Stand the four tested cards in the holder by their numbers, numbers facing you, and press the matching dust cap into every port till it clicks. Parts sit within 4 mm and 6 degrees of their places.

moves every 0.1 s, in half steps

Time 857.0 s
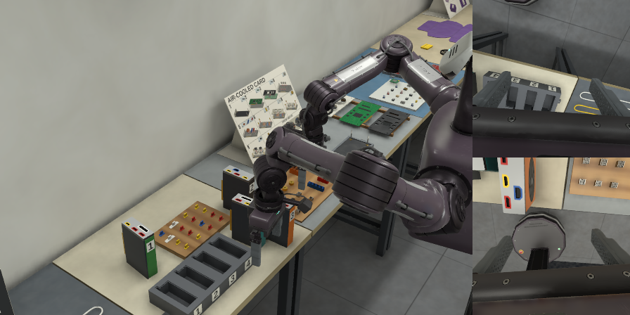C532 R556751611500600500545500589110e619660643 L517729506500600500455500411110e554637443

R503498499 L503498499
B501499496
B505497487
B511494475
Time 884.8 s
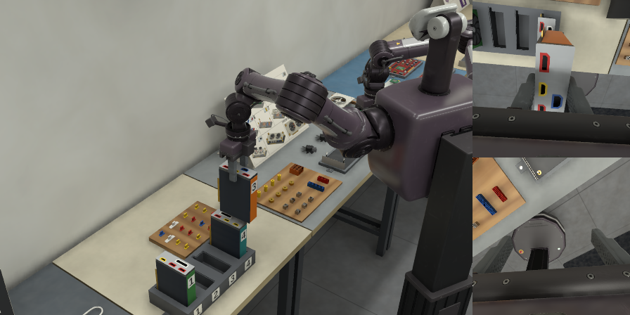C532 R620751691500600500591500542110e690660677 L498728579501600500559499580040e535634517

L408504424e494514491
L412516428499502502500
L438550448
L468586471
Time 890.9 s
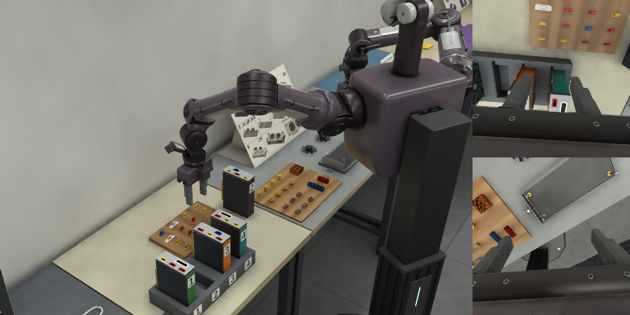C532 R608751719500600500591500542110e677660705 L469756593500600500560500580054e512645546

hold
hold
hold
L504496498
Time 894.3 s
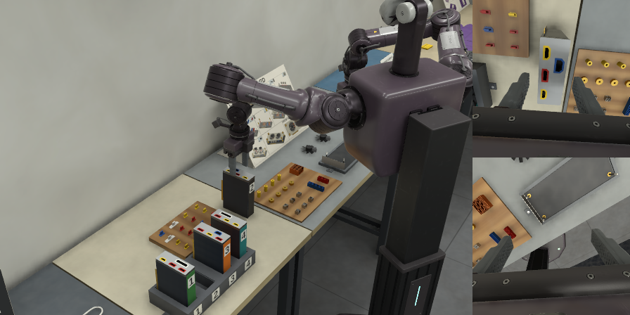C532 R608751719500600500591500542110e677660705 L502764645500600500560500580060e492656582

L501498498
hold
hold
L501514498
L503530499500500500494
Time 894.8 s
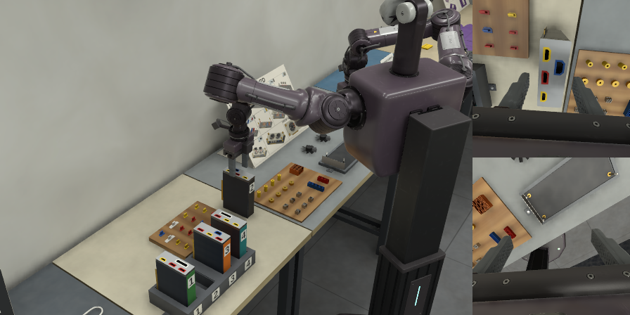C532 R608751719500600500591500542110e677660705 L502767645500600500560500580060e492656582

L503536499
L501532498
L501524498
L503514499
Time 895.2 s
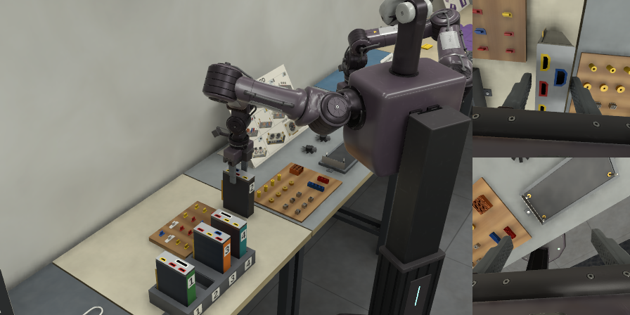C532 R607751719500600500591500542110e677660705 L502773645500600500560500580054e491658587

L504504498500500500476
hold
L501498498
L501496498
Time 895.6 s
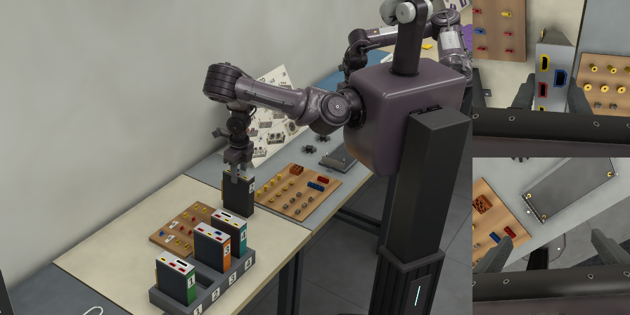C532 R608751719500600500591500542110e677660705 L502774645500600500560500580040e491658587

L501482498
L500464496
L490442485
L482428473
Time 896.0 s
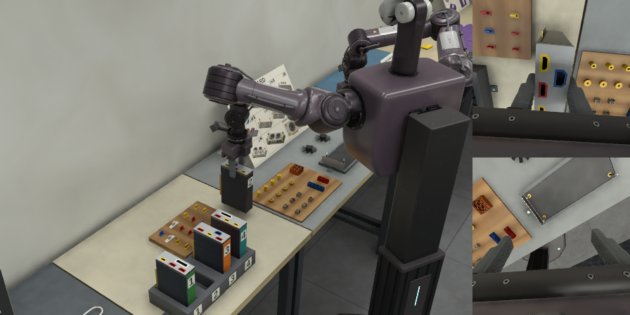C532 R607751720500600500591500542110e677660705 L500765643500600500560500580040e492657582

L476448467
L474474466e500528453
L472488465e498544452
L472488465e501550452
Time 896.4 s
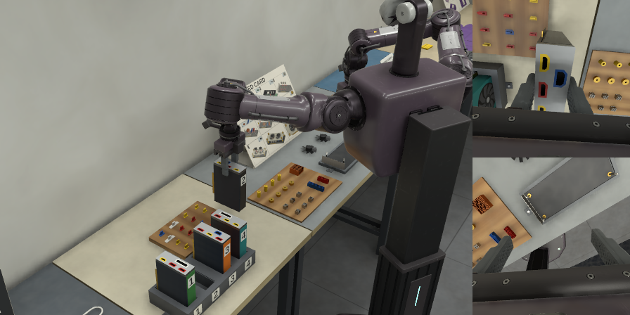C532 R607751719500600500591500542110e677660705 L494760636500600500560500580040e492664568

L474488466e504538458
L475490464e510500468
L470490456e519450481
L464488451e524434484
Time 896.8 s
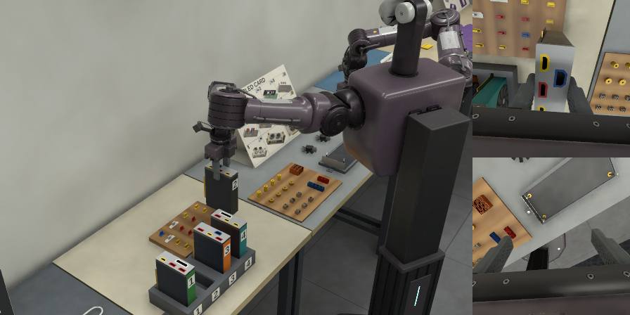C532 R607751719500600500591500542110e677660705 L487759628500600500560500580040e495663560

L464490451
L455492443
L438492425
L428492410
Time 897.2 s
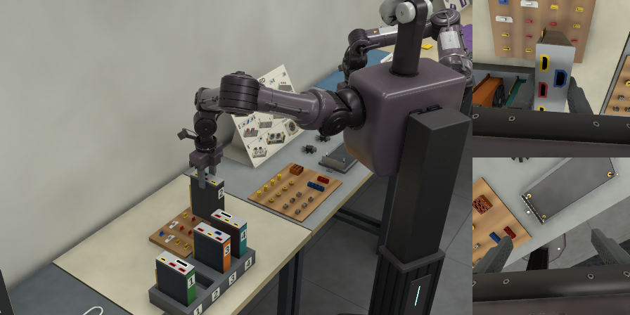C532 R607751720500600500591500542110e677660705 L475758614501600500560500580040e502651556

L424492405
L424494405
L423494407
L425494408
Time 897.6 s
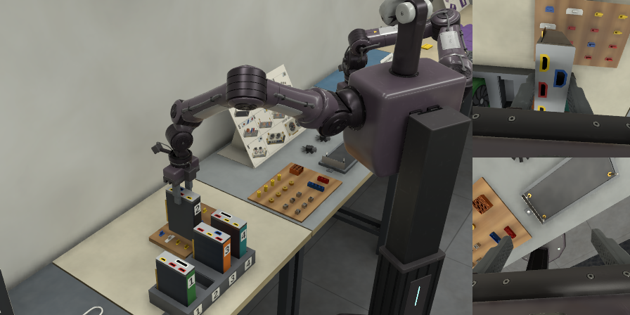C532 R607751719500600500591500542110e677660705 L457758593501600500560499580040e506645553

L425494408
L436494405
L461496402
L505494403
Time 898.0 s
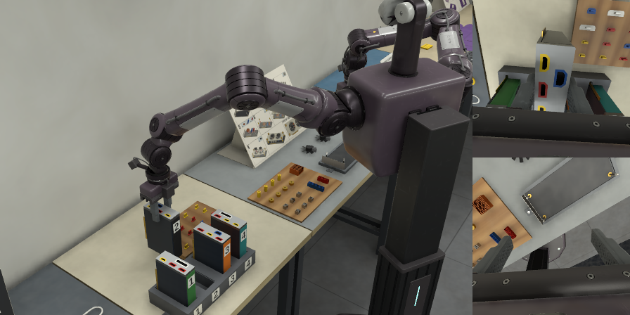C532 R607751719500600500591500542110e677660705 L445758572500600500560500580040e506645553

L555492412
L587492422e555468459
L590496433e553474462
L576500443
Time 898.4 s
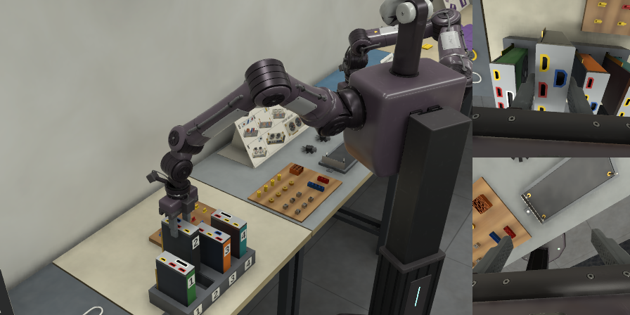C532 R608751719500600500591500542110e677660705 L462758555500600500560500580040e518638544

L557502455
L539504470
L523504481
L513500489
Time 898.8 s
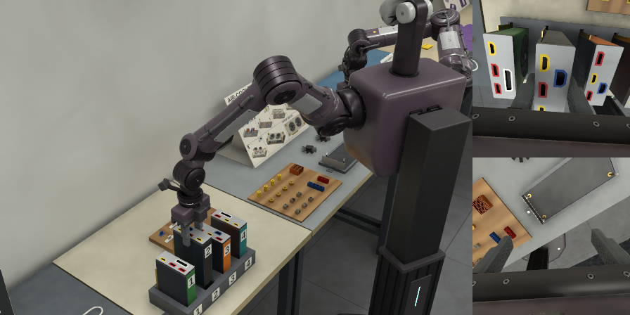C532 R607751719500600500591500542110e677660706 L469760549500600500560500580040e524636542

hold
L505496499
hold
hold
hold
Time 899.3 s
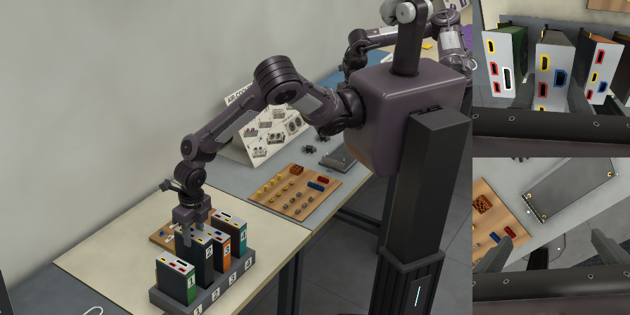C532 R608751719500600500591500542110e677660706 L470760549500600500560500580040e524635542

L503502499
L504508498
L504514498
L503514499
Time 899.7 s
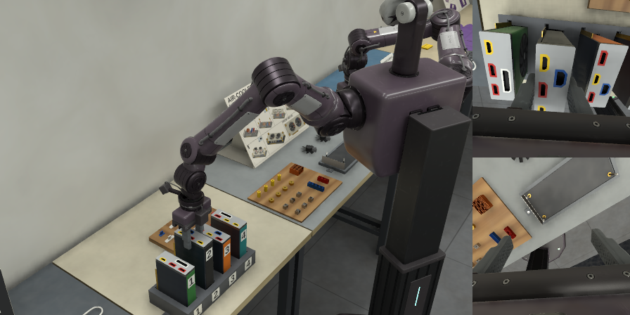C532 R607751719500600500591500542110e677660706 L470762549500600500560500580040e522637542

L503508499
hold
hold
hold
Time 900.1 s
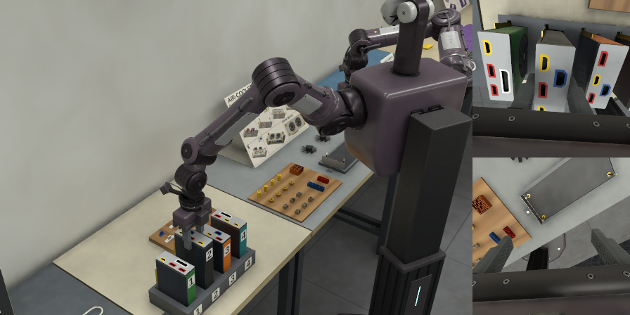C532 R608751720500600500591500542110e677660706 L470762549500600499560501580040e522637542

L503498499
L503490499
L503482499
L503478499
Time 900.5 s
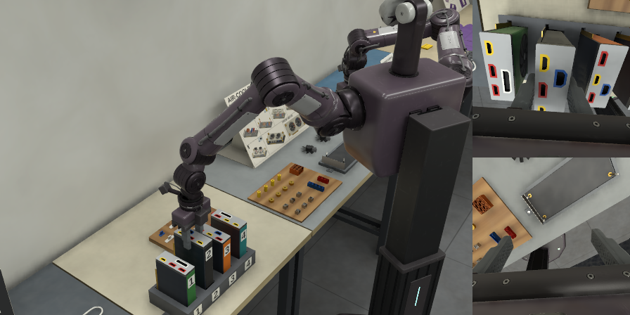C532 R607751719500600500591500542110e677660706 L469762549500600500560500580040e523636542

hold
hold
hold
hold
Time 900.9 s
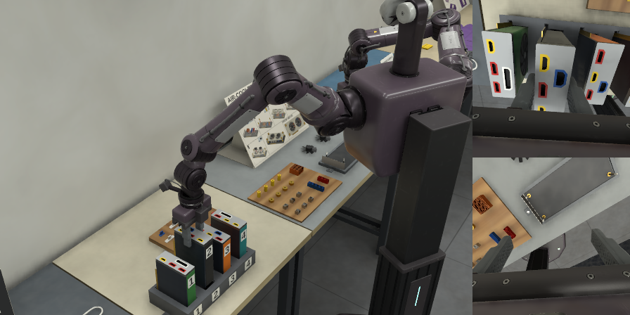C532 R608751719500600500591500542110e677660705 L470760549500600500560500580040e524635542

L503502499
L506508501
L506512501
L504514500
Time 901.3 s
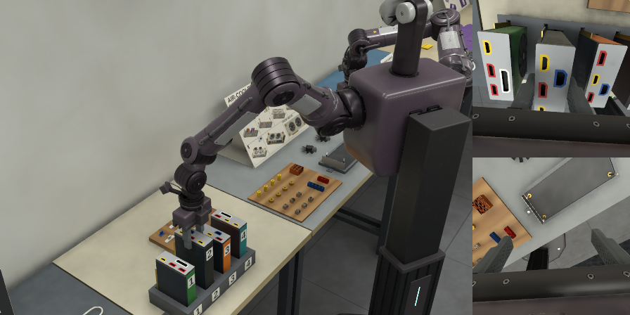C532 R607751719500600500591500542110e677660705 L470763549500600500560500580040e522637542

L503508499
hold
hold
hold
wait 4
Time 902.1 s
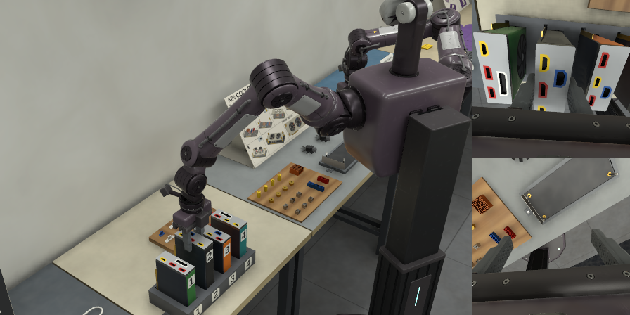C532 R608751719500600500591500542110e677660705 L470764550500600500560500580040e522638542

L504510498
L504526498
L503528499
L503522499
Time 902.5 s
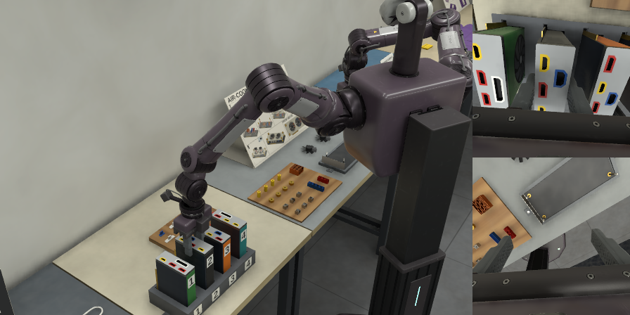C532 R607751719500600500591500542110e677660705 L470769549500600500560500580040e519641542

L503516499
L503512499500502500514
hold
L505498499
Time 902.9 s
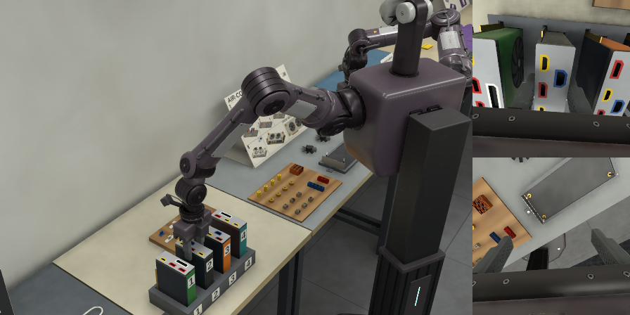C532 R608751719500600500591500542110e677660705 L470772549500600500561500579040e517642542

hold
hold
hold
L503496499
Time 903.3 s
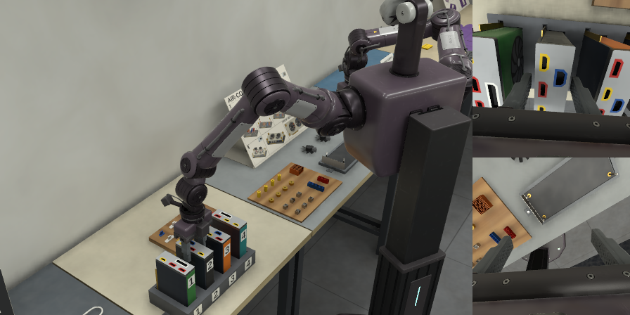C532 R608751719500600500591500542110e677660706 L470772549500600500561500579054e517642542

L503486499
L503470499502500501460e516488496
L502448504502500501460e529476494
L501434514500500500460
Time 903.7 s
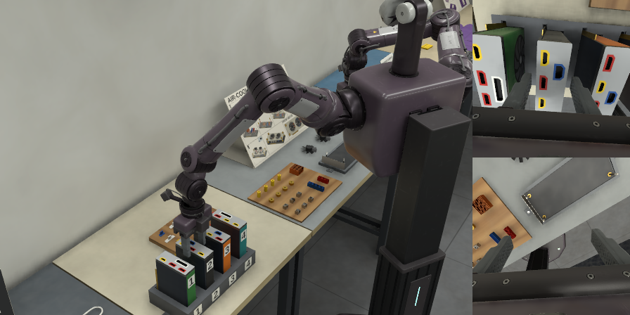C532 R607751719500600500591500542110e677660705 L470766550500600500561500579054e521639541

L498432538
L494440564500496500465
L492458584500486500500
L490476594500472500500
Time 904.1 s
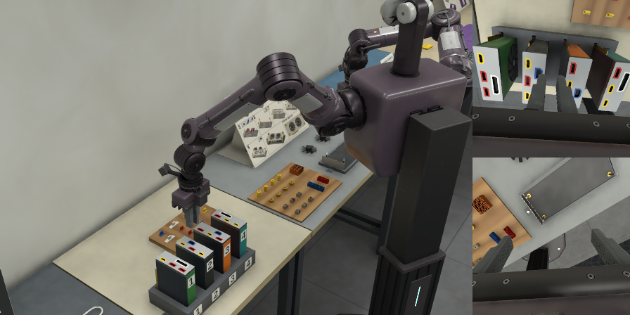C532 R608751720500600500591500542110e677660706 L468754563500600500557500582013e524634543

L491492597500456500500
L489502596500444500500
L490514594500440500500
L494526592500440500500
